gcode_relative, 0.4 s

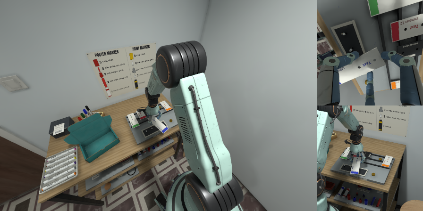R 446 -115 87, 4 1 -100, 58 -82 1, 61, tips 0 -38 146, 33 19 146, -34 19 147. Base. Camera 36 159 713, 55 -45 -70, -63 -78 0

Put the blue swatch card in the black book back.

G91 G1 X-13.6 Y25.6 Z-0.1 A-0.2 B-0.2 C26.8 S45.8
